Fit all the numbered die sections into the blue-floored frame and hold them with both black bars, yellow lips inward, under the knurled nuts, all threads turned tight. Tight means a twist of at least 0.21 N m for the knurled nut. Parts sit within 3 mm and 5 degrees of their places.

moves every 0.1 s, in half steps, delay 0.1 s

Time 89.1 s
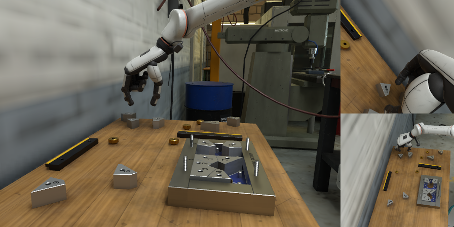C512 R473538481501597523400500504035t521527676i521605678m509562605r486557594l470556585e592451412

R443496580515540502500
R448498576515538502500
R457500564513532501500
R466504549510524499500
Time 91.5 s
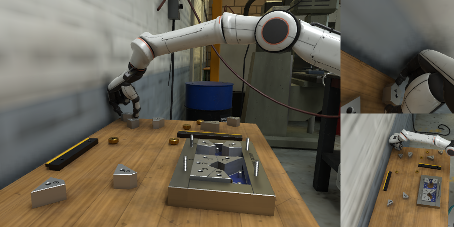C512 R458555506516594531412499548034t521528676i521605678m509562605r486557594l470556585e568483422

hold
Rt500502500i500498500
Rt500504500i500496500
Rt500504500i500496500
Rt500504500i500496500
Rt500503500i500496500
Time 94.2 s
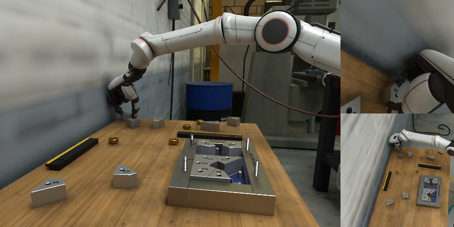C512 R458555506516594531412499548023t522535676i522596677m509564589r485560580l469560572e568484422

R503478497
R505456495
R506434490500502500500
R513418473500508500500
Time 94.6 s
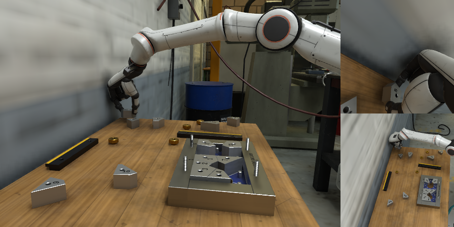C512 R458549506516594531413499548023t522535676i522596677m509564589r485560580l469560572e569482421

R525422448500514500500
R537440422500518500500
R546464404499524498500
R551482393499528496500
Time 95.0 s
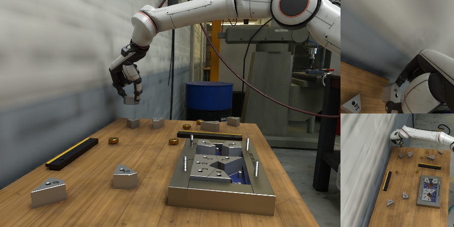C512 R464535493518594529419498558023t522535676i522596677m509564589r485560580l469560572e574469414

R554492388499530496500
R555496383499530496500
R557498383499530496500
R557500383499532496500
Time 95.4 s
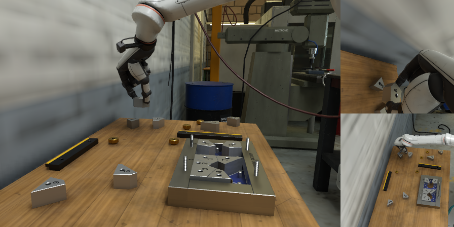C512 R475534469523594524433498574023t522535676i522596677m509564589r485560580l469560572e583454400

R557500383499532496500
R554498386498530494500
R557498383498532494500
R557500383498532494500
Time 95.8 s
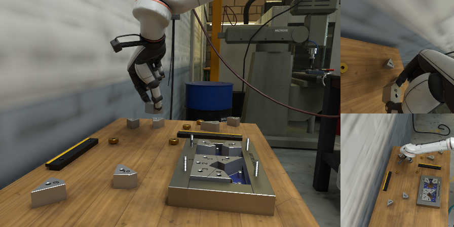C512 R487534443528594518452497588023t522535676i522596677m509564589r485560580l469560572e589447390

R556500385496530495500
R556500387496530495500
R559498384496532495500
R559500382497532497500
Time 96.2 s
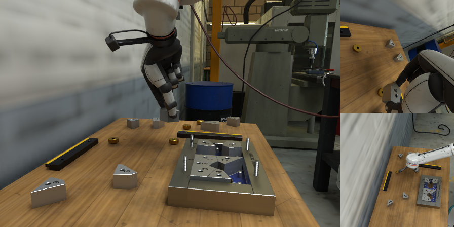C512 R499534418532594511473498596023t522535676i522596677m509564589r485560580l469560572e593444381

R556500385497532497500
R556500387498532494500
R558500387498532494500t500524494i503477494r500501499
R558500387496530495500
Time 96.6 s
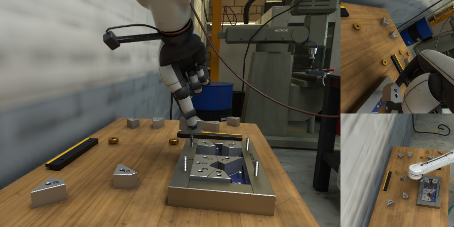C512 R511534392533594504496498600023t522535676i522596677m509564589r485560580l469560572e595443374

R558498387496530495500
R556500393497530497500
R550500403497528497500
R541504422496522495500
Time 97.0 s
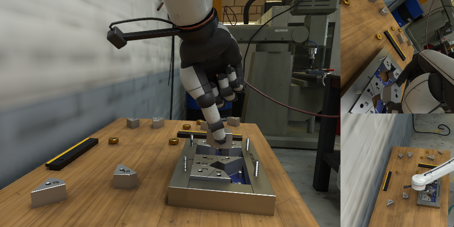C512 R523534367533594496518498598023t521535676i521596678m509564589r486561579l469560572e596444368

R526514451497514497500
R516522477497508497500
R509522493
R504514499
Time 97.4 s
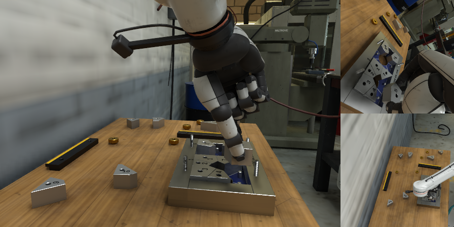C512 R528537358534594492527498596023t521535676i521596678m509564589r486561579l469560572e595445365

R502504501
R502498501498500501500
hold
hold
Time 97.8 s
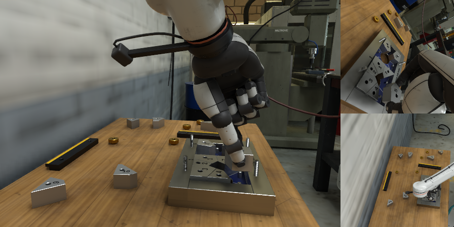C512 R528539357534593491527499596023t521535676i521596678m509564589r486561579l469560572e594445364

hold
hold
R502496506
Rt503524494
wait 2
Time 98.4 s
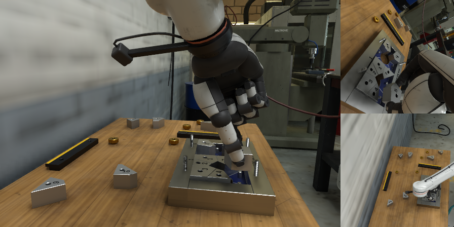C512 R527539358534593491527499596023t521535676i521596678m509564589r486561579l469560572e595445365

R504498501
R505504503
R505506503500502500500
R505508503
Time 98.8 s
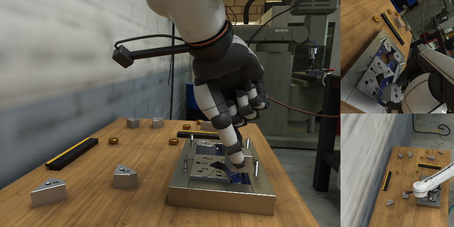C512 R528540358534594491527499596023t522536676i521596678m509564589r486561579l469560572e595445365

R504506501501502502500
R502506501
R502506501
R501508504
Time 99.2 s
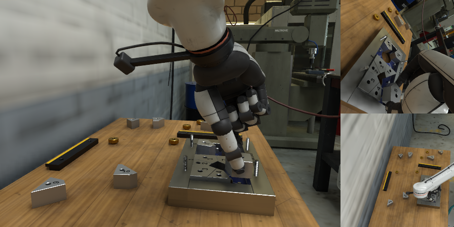C512 R528543358534594491529499596023t522536676i521596678m509564589r486561579l469560572e594445364

R499506504500500500500
R499504504
R501504502
R502506501
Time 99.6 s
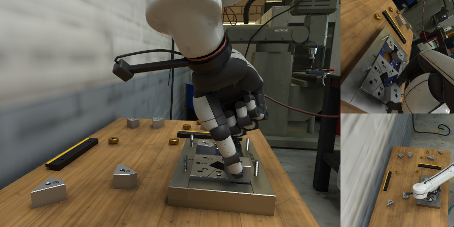C512 R528545358534594491529498596023t522536676i521596678m509564589r486561579l469560572e593446364

R502506499
R502504499
R502504501
R502504501t501523494
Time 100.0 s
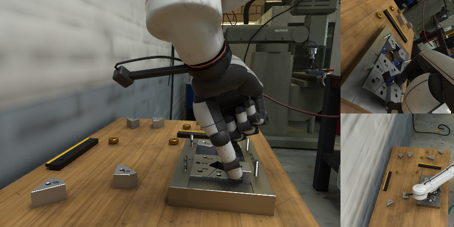C512 R528547358534594491529498596023t522536676i521596678m509564589r486561579l469560572e592447364

hold
hold
Rt501521495i503479494
R502496501t500509498i501490498
R502494501t500499500i500501500
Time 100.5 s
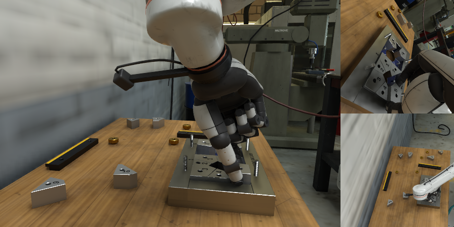C512 R528548358534594491529498596023t521536676i521596678m509564589r486561579l469560572e592447364

R502492501t500499500
R502484501t500499500i500501500
R501476502t500497500i500504500m500499503r500499502l500499502
R497466503t500491500i500510500m500499508
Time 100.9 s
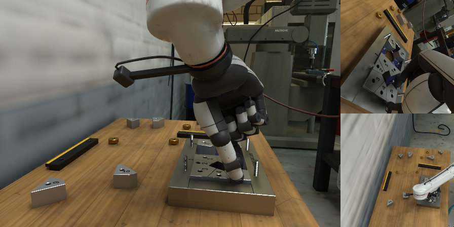C512 R528546358534594491529499596025t521534676i521597678m509564589r486561579l469560572e593446364

R487458506501498502500i500509500m500497510r500497509l501497507
R464466512502492508500m500499510r500498506l502496506
R440482516503486512500i500502500m499500508l501498507
R417492521504482515500r500498504l500501504
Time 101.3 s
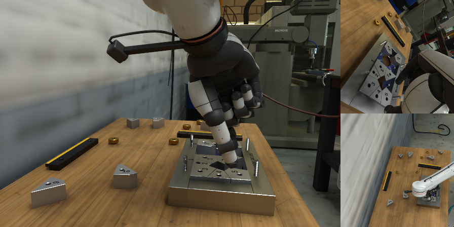C512 R523539359531595493526499597037t521526676i521607678m509561600r486558587l469556578e593446364

R401496525505480519500r500498504l500501504
R391498528504476524500m500500501r500499504
R386498529503476526500r500500503
R390496528501476527500m500500501r500501502l501499501
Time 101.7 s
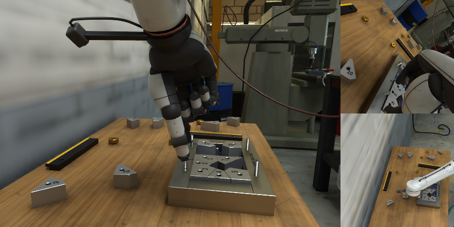C512 R502538364520598500511498599038t521525676i521608678m508562604r486556591l469556583e587450363

R399496526499478525500r500501502
R421502522500482521500
R442510516500488516500
R467526509499492513500
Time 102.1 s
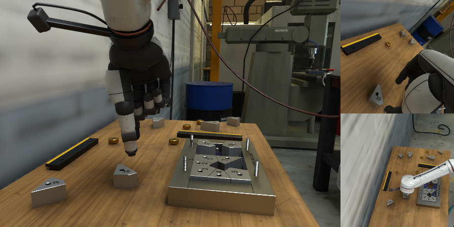C512 R479538370505600502495498600038t521525676i521608678m509561605r486557593l470555584e581455364

R486536504
R499532502
R501520502
R502508501
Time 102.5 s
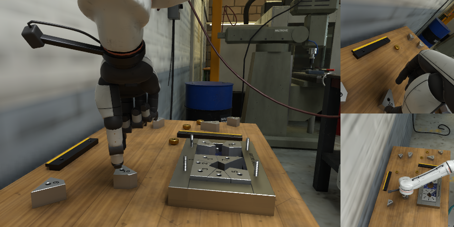C512 R474545371501600502492498600038t521525676i521608678m509561605r486557594l470555584e579456364

hold
hold
hold
R501506502i500499500
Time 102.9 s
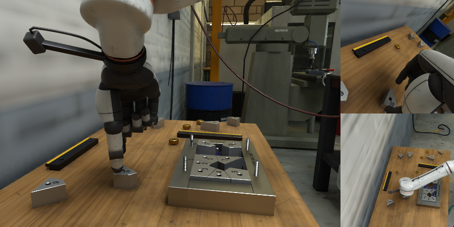C512 R474547371500600502492498600038t521525676i521608678m509561605r486557594l470555584e579456364

R499514502500502500500
R501522502
R501522502
R502520501
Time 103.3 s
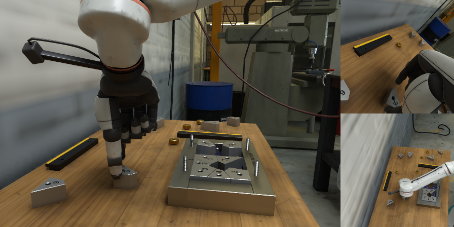C512 R473551371500600502493498600038t521525676i521608678m509561605r486557594l470555584e578458364

R502516501
hold
hold
hold
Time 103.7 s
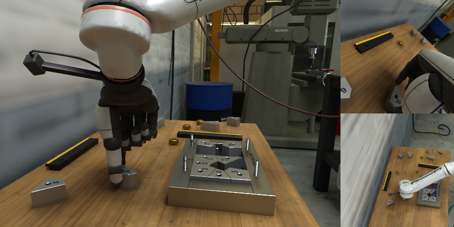C512 R473554371500600502493498600038t521525676i521608678m509561605r486557594l470555584e577459363

hold
Rt500503500i500497500
Rt500505500i500495500
hold
Rt500504500i500495500
Rt500503500i500495500
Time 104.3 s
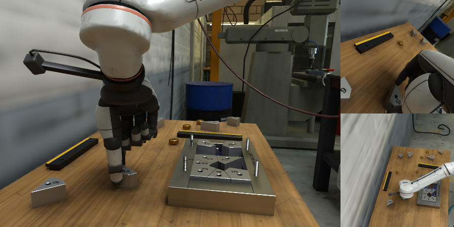C512 R473553371500600502493498600032t521529676i522604678m509561605r486557594l470555584e577458363

Rt500503500i500495500
Rt500499500i500495500
Rt500500501i500499500
Rt501508499i501492498m500500498r500501498l500500498
Rt501517497i501484496m500500495r500500496l501500496
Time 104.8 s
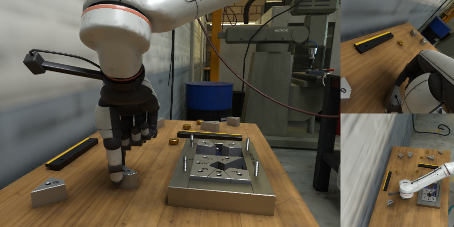C512 R473553371500600502493498600029t521530677i522600678m509561605r486557594l470555584e577458363

Rt501522495i502478495r500500496l501501496
Rm500500495r500500496l501501496
Rt502522495i503478495m500500496r500500496l501501496
Rm500500496r500501496
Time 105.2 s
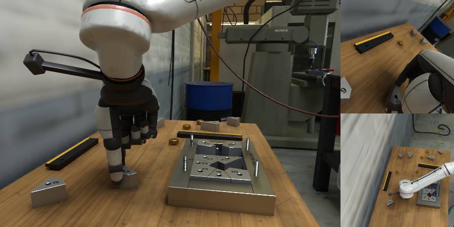C512 R473553371500600502493498600026t521533677i522598678m509562599r486557588l470556579e577458363

Rm500500496r500501496l500501497
Rm500500496r500501496l500501497
Rm500500496r499501496l500501497
R502494501m500501496r499501497l500501497
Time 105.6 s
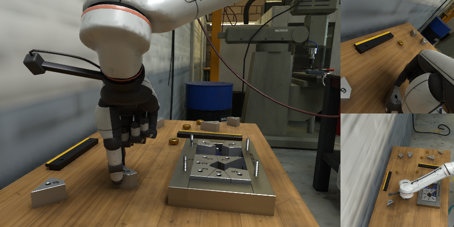C512 R473553371500600502493498600026t521533677i522598678m509562594r486558584l470558576e577458363

R502486501
R502472501m500502498r500502498l500501498
R505448503500498500500
R510428506500492500500
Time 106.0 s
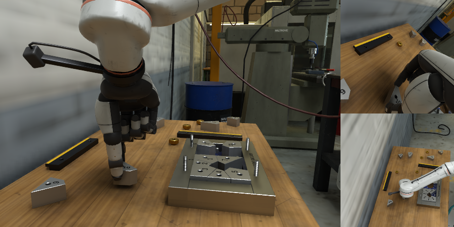C512 R474550371500600502493498600027t521533677i522598678m509563590r486559580l469559572e578458364

R527424509498478501500m500500499r499502499
R545438514498462501500
R559460519500452500500
R565480519500446500500
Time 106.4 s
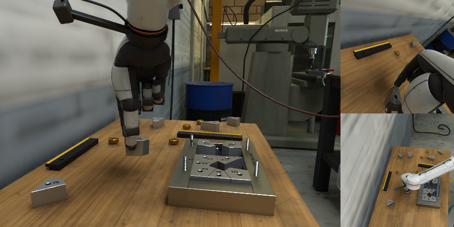C512 R480536373499600502472498596027t521533677i522598678m509564589r485561579l469559572e590447367

R572492520500440500500
R576494521500434500500
R581496523498432501500
R584496525498432501500
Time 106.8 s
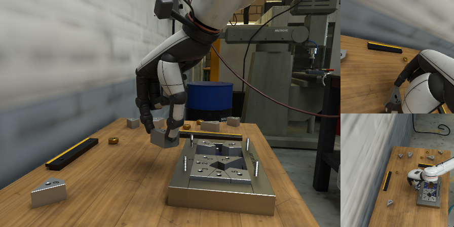C512 R495535377499600501431498572027t521533677i522598678m509564589r485561579l469559572e615435376

R577496523498436501500
R561496519500448500500
R547496514499458498500
R541498512498462499500
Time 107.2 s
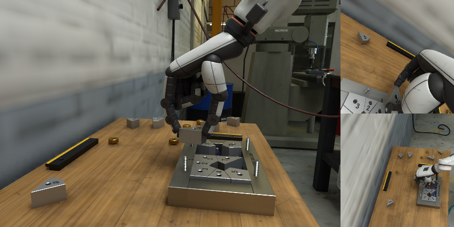C512 R510535381499600501406498534027t521532677i522598678m509564589r485561579l469559572e639432381

R537504513498468499500
R532512512499474498500
R519516507500484500500
R505514503
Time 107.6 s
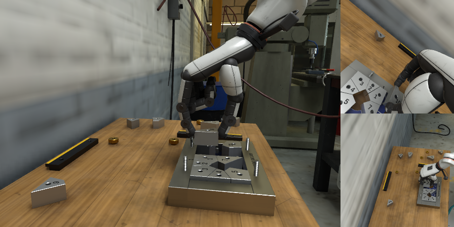C512 R518537383499600500401499512027t521532677i522598678m509564589r485561579l469559572e648433381

R501508502
hold
hold
hold
hold
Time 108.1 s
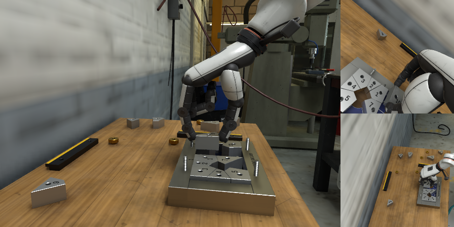C512 R518539383499600500401499511027t521533677i522598678m509564589r485561579l469559572e648433380

hold
R499498498
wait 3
R502498501
R503502503504500499500
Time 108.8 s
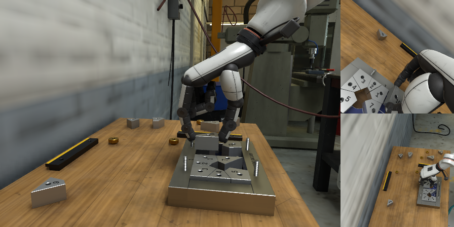C512 R518539383499600500401499511027t521533677i522598678m509564589r485561579l469559572e647433381

R503506503506502498500
R502508501506502498500
R502508501
R502508499
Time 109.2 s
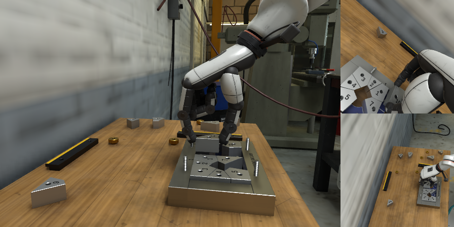C512 R518541384500600503401500512027t521533677i522598678m509564589r485561579l469559572e647433381

R502508499
R501506498
R502506499
R502506499
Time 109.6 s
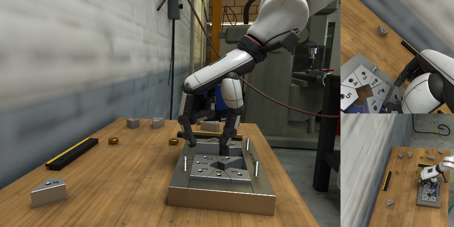C512 R518543383500600504401500512027t521533677i522598678m509564589r485561579l469559572e646432381

R501506502
R500506500
R500508500
R502508499
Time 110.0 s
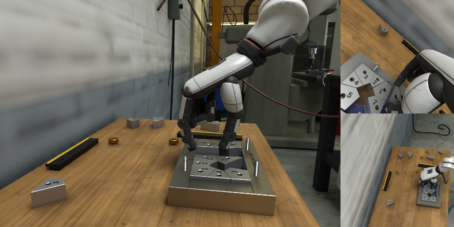C512 R518545383500600504401500512027t521533677i522598678m509564589r485561579l469559572e644432381

R502506501
R502504501
R502502501
hold
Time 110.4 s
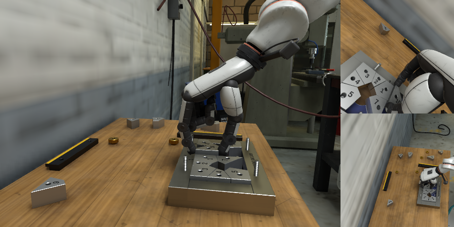C512 R518547383500600504401499512027t521533677i522598678m509564589r485561579l469559572e643432381

hold
Rt501516497i502485497
Rt500505499i500495499
Rt500499500i500501500
R500492500t500498500i500501500
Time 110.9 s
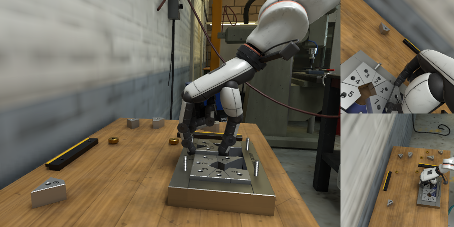C512 R518547383500600504401499512027t521533677i522599678m509564589r485561579l469559572e643432381

R500484500t500498500i500502500
R500476500t500495500i500506500m500499505r500498503l501498503
R493464498500498500500i500506500m500499508r501496505l500498504
R481456493m500499508r500497510l501497508
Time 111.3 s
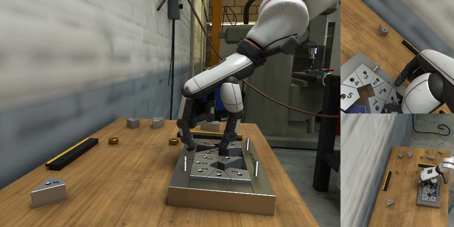C512 R518544383500600504401499512032t521530677i522602678m509563590r485561580l469559572e645432381

R456468483500494500500m500500509l500499506
R431486473498490501500m500500508r500499505l501499503
R406496466498488501500m500500506r500500503l501500502
R391496459499486502500r500500503l501500502
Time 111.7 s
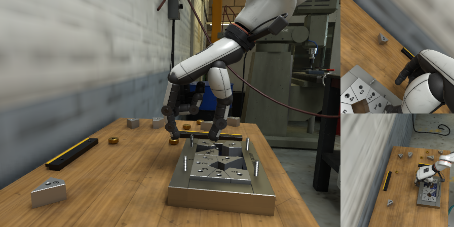C512 R508537379500600503400499508036t521527677i522606678m509562602r486557590l469556580e638432381

R382498456497484503500m500500502r500500503l501500502
R380498454497484503500l500500503
R380498454497484505500i499500500
R384496455497486505500r500500501
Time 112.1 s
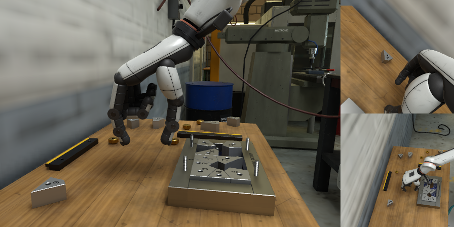C512 R483537370500600502400500496036t521527677i522606678m509562605r486557593l470556583e613436380

R386496456495486505500l501500501
R389498458496486507500
R410504467498488507500
R433510475497492505500
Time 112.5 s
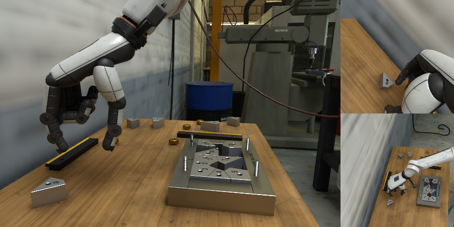C512 R458538360499600501401500485036t521527677i521606678m509562606r486557594l470556585e591446377

R461524486497496505500
R484536496497498505500
R498534501
R503524503
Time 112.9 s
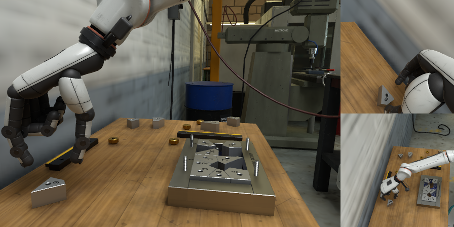C512 R448543356499600500402499480036t521527677i521606678m509562606r486557594l470556585e581453376

R502510501
hold
hold
hold
hold
